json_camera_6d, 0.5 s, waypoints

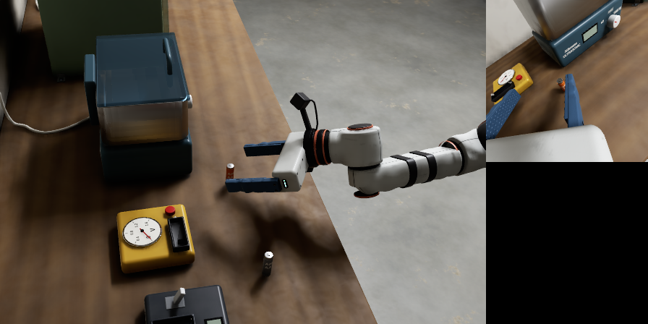R 14 -19 1003, -91 5 40, 30 -59 75, 96. Camera 718, 5 -75 -66
{"arm": {"position": [0.014, -0.019, 1.003], "rotation": [-0.275, -0.809, -0.519, 0.301, -0.585, 0.753], "gripper": 0.096}}

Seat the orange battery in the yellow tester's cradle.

{"arm": {"position": [0.018, -0.016, 1.006], "rotation": [-0.303, -0.792, -0.530, 0.306, -0.607, 0.733], "gripper": 0.096}}
